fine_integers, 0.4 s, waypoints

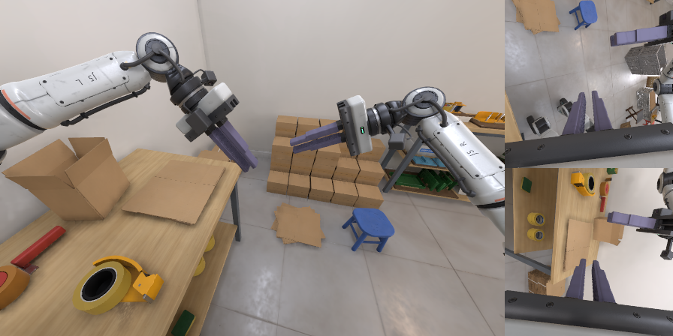R 564 -87 343, 14 87 -47, 7 46 88, 14. L 473 36 344, -10 -61 -79, -12 -78 61, 14. Base. Camera 156 6 588, 78 5 -63, 7 -100 0
56441,-8675,34306,2037,26202,15722,1357,47295,3585,34377,24737,-1926,-672,1407,0,0,0

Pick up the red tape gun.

56443,-8685,34292,2039,26204,15720,1357,47217,8445,33858,22163,2692,-2553,5407,40,3,-2
